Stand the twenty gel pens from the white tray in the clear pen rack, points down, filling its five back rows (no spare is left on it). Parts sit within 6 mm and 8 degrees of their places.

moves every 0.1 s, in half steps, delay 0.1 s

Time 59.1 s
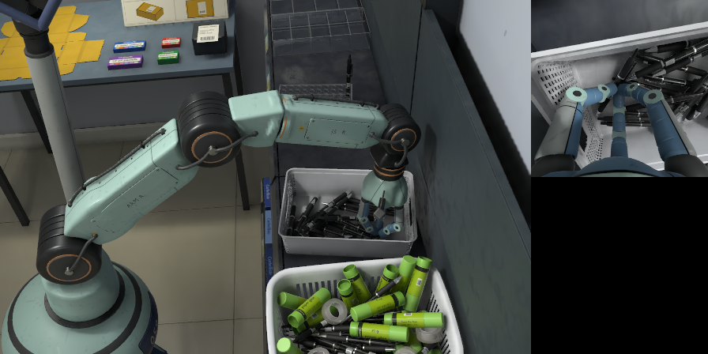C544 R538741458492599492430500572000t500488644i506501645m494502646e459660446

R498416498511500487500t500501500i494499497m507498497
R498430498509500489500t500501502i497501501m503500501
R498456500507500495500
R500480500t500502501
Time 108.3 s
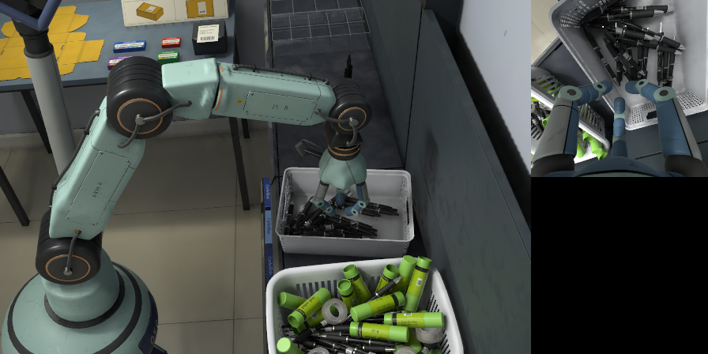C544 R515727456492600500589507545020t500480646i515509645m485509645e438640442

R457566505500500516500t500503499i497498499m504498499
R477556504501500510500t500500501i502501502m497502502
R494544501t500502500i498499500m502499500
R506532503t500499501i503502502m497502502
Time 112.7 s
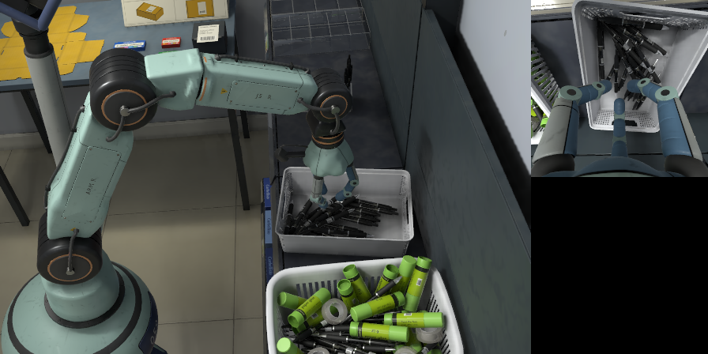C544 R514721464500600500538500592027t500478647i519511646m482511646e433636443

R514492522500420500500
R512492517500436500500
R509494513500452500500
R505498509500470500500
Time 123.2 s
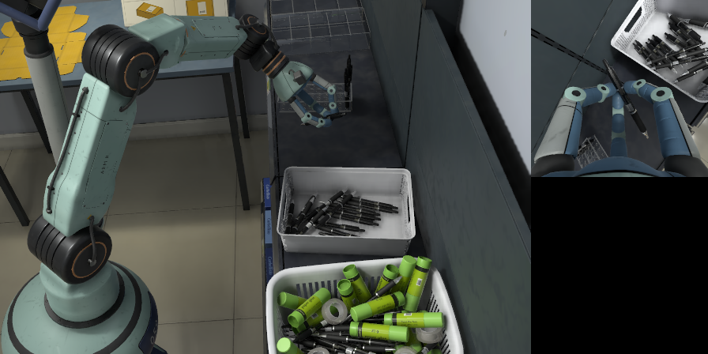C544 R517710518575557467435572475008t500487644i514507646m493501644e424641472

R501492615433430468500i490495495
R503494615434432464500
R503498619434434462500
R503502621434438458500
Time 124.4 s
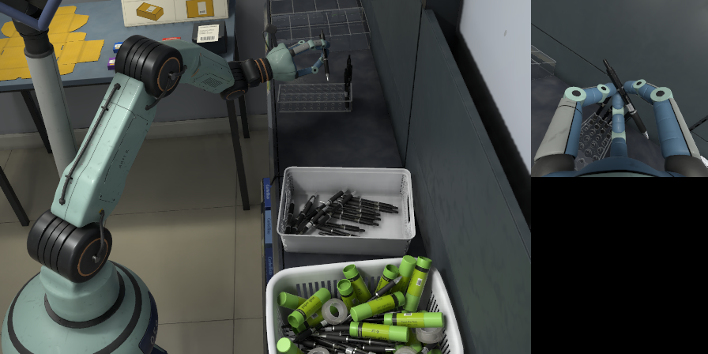C544 R518708576594492533533500406008t500487644i514507646m493501644e429660495

hold
Rm505503498
hold
R500502496502502502500
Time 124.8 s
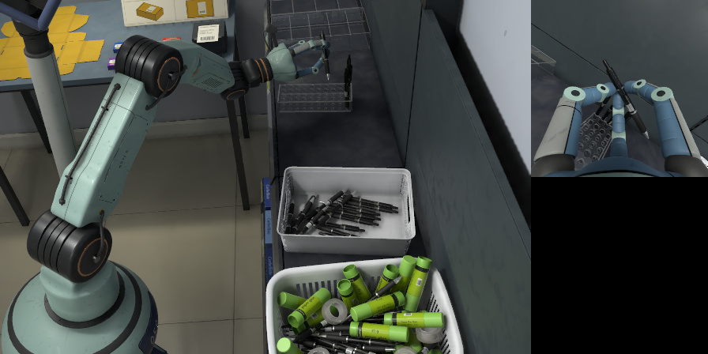C544 R519708576594492533533500406009t500486644i514507646m493502645e429660494

R499506492503508506500
R498514486508518515500t500501500i494497497m504500498
R499522476513530526500
R498532466520540536500i493497497m505499498
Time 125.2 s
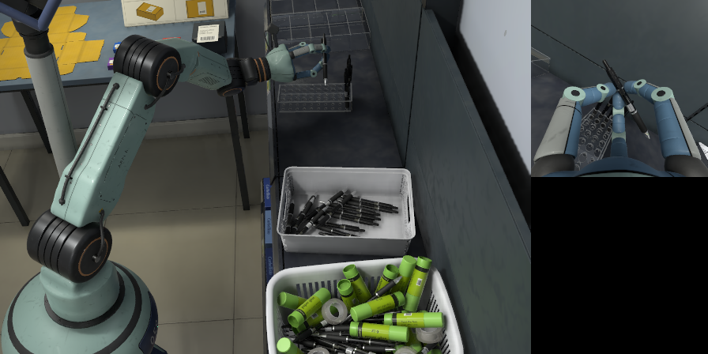C544 R518712572598501520520509402009t500486644i514507646m493502644e428660496

R495540457525548545500
R497546455530550552500t500502500i492496497m506500498
R499548456534552556500t500502499i491495496m507500497
R505548456536550556500t500503499
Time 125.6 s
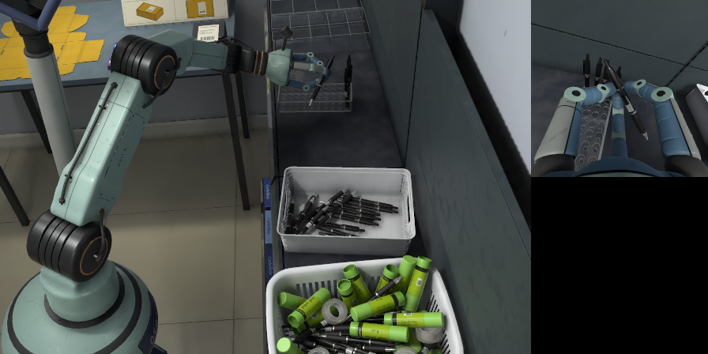C544 R517722562593536489477530407008t500486645i514507646m493501644e427662498

R511548457538548557500
R515548455542548557500m507500497
R519546458544544557500
R523546460544542555500i490495495
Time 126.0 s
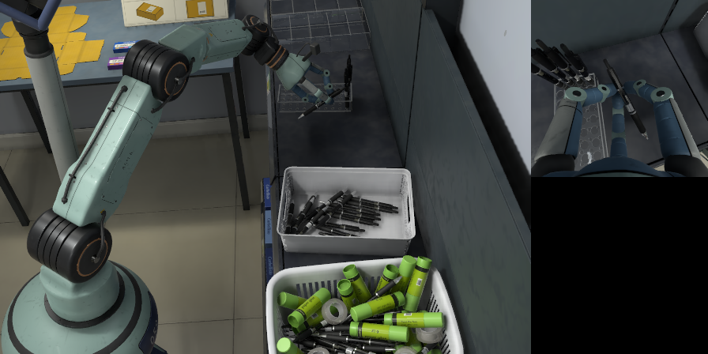C544 R519734553563575479435537434007t500487644i514507646m493501644e434665495

R524546462541538551500
R521544470536532542500
R518542480531524532500m507501497
R511538487520514520500t500500499i492496496m506502498
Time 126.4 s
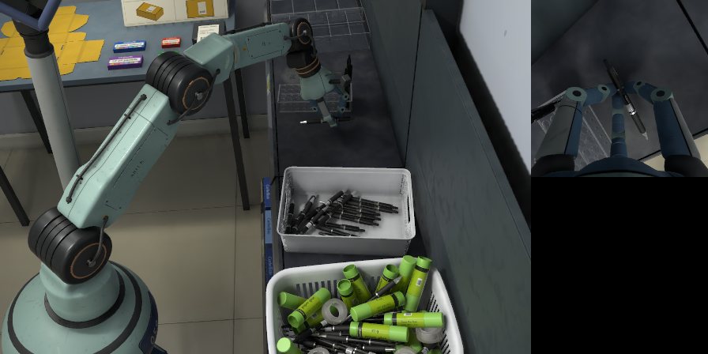C544 R523744547533594491412527461007t500487644i514507646m493501644e445669490

R507534493509506511500t500499500i493497497m504503499
R502524496504502502500
R500514498
R498508500m505500498
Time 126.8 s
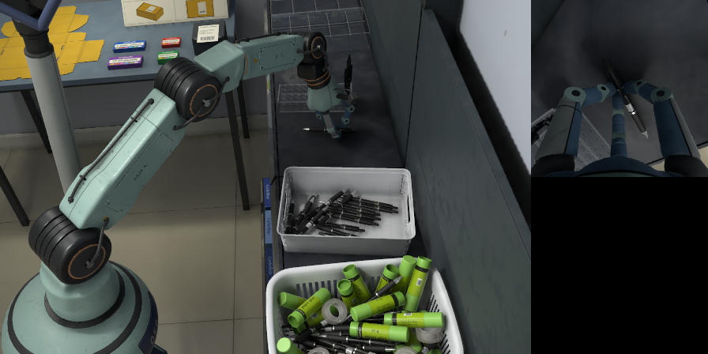C544 R524749546529596495410525465008t500486644i514506646m493502644e447670488

Rt500502500i492497497
Rt500502499m506499497
Rt500503499i491497497m507499497
hold
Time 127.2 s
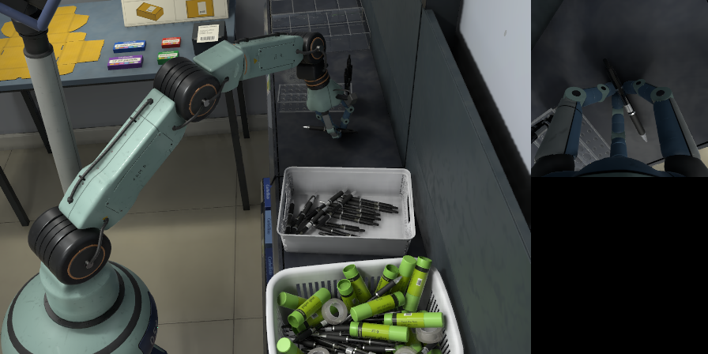C544 R524749546529596495410525465008t500486645i514506645m493500644e447670488

Rt500501500i495498499m503500499
R502504500t500499500i499500500m500501500
R502502500t500497500i502501500m498502500
Rt500496500i504502500m496503500
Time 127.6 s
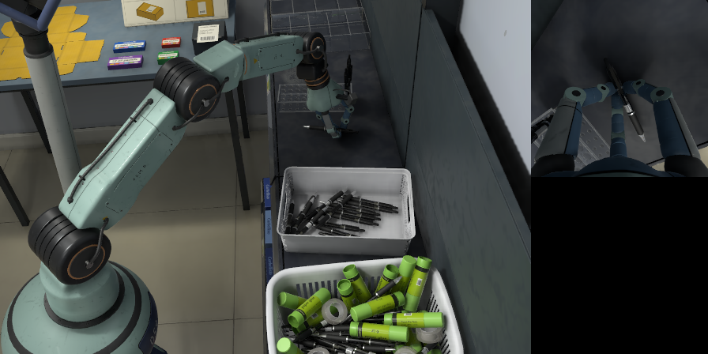C544 R524749546528596495410525465009t500485645i514506645m492500644e447670488

R500502500500500504500t500495500i505503500m496503500
R500502500501500508500
R500502500502500516500t500499500m497503501
R500498502503500525500t500501500i503502501m497503501
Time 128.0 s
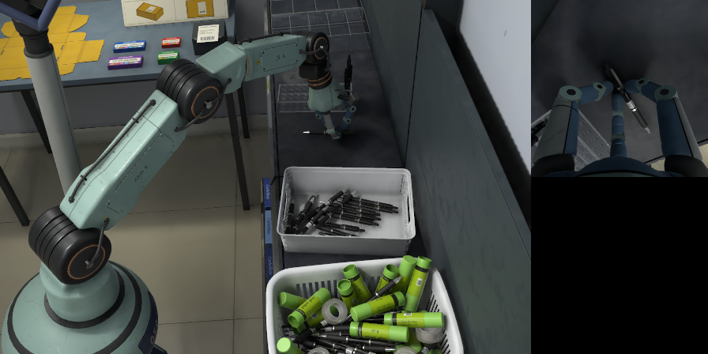C544 R524749546522597496408519466017t500480645i518508645m489502643e449673489

R500496502505500529500
R500496502505498529500i499500500m497502501
R498498500504498523500t500499501i499500501m494504502
R498502500503498512500t500498502i499501501m495505502
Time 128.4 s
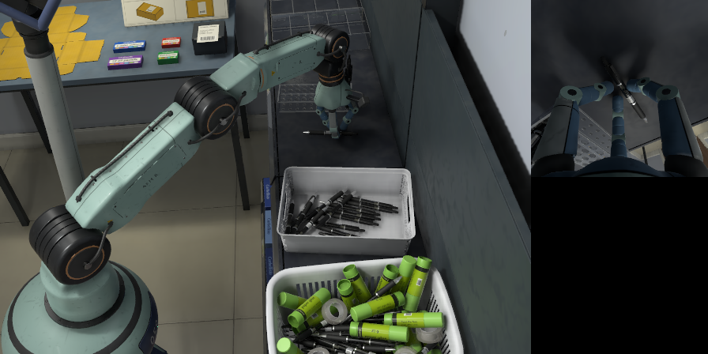C544 R523748546503600499406502465020t500481645i519509645m486505645e455686490

R498502500501498506500t500497501m496505501
Rt500498501m498504501
Ri500501500
hold
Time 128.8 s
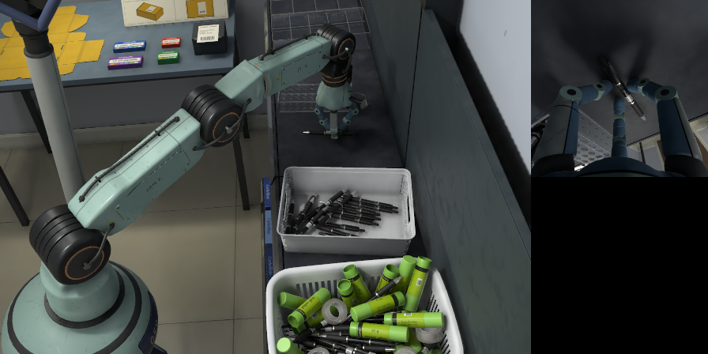C544 R522749546500600500407500464026t500479647i518511646m482510646e456689490

Rm499501500
R500502500t500505500i496498500m504498500
hold
R500504500t500505500
Rt500505500i496498500m504498500
Rt500505500i496498500
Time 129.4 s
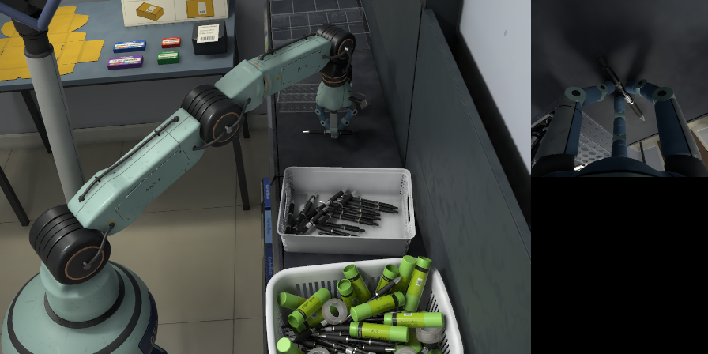C544 R523749547500600500407500464017t500484647i515509646m486508646e456689490

Rt500505500m504498500
Rt500506500i501500500m504498500
Rt500506499m504498500
Rt500507499m504498500
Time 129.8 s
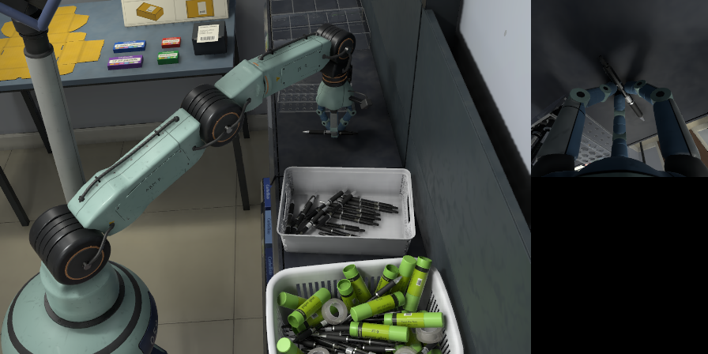C544 R523748547501600500407501464011t500489647i515509647m489506647e456689490

Rt500507499m505497500
hold
Rm505497500
Rt500503498i496497498m503498498
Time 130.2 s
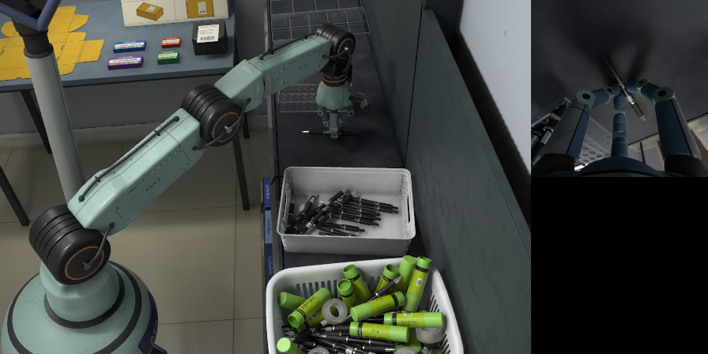C544 R522748547500600500407500464007t500493648i517510647m492504647e456689490

Rt500506496i491495496m507496495
R502504500t500509495i488493494m510495493
R502496500
R502484500t500508496
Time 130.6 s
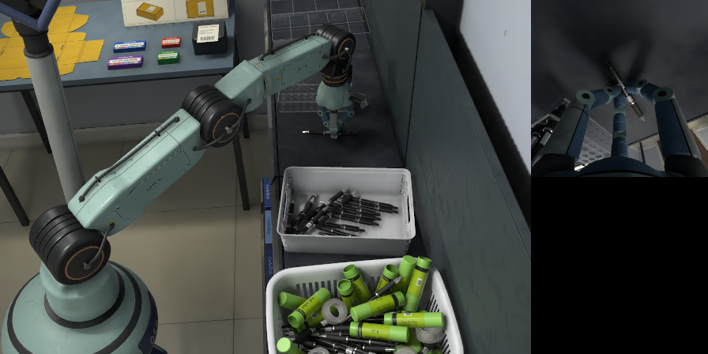C544 R523748547500600500407500464005t500494646i515510647m494504646e456690491

R500468500
R500462500
R500470500
R498482500
